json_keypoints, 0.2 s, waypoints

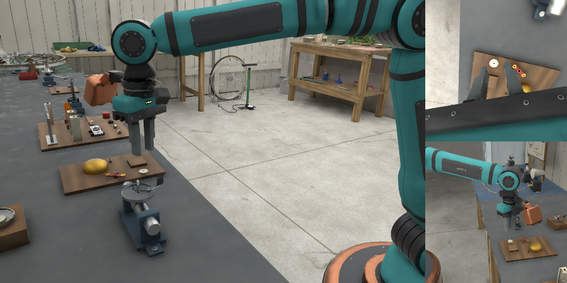R 682 412 79, 0 0 -100, 8 100 0, 28. Camera 230 903 356, 46 -81 -37, -87 -50 2
{"arm": {"points": [682.5, 411.6, 199.3, 680.3, 388.0, 79.3, 684.3, 436.0, 79.4]}}

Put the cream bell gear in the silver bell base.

{"arm": {"points": [693.3, 403.2, 173.3, 691.7, 378.9, 53.3, 695.8, 427.7, 53.4]}}
